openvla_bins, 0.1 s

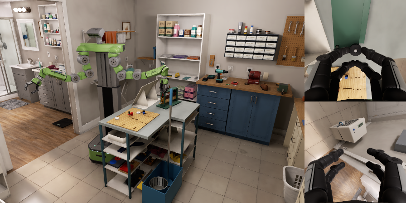R -1256 -110 2054, -56 81 -16, -55 -51 -66, 53, tips 19 -34 146, 18 35 146, -18 35 146, -18 -34 146. L 130 -115 2263, -1 94 35, 79 22 -57, 22, tips 19 19 146, 18 -19 146, -18 -5 146, -18 5 146. Base. Camera 896, 1 -94 -35

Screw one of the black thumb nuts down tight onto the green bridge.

128 128 128 128 128 128 108 128 128 128 128 128 128 128 128 128 128 128 128 128 128 128 128 128 128 10 128 128 128 128 128 128 128 128 128 128 128 128 128 128 128
